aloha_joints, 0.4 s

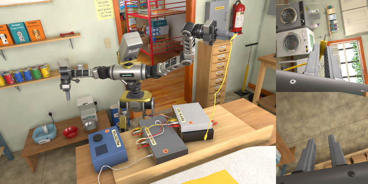R joints 83 88 -57 118 -85 107 -87, 344 -402 268, 16 -5 -99, 88 46 12, 24. L joints 139 53 -90 56 -154 80 -77, 469 633 687, 46 88 -11, 43 -11 90, 11. Torso joints 396. Base. Camera 1393 415 897, -86 -23 -47, -20 97 -10
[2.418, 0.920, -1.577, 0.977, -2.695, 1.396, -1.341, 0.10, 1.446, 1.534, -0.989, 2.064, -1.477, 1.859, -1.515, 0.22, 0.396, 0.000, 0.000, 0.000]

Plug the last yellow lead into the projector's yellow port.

[2.568, 0.855, -1.679, 0.992, -2.655, 1.429, -1.327, 0.00, 1.445, 1.535, -0.991, 2.065, -1.478, 1.857, -1.515, 0.22, 0.396, 0.000, 0.000, 0.000]
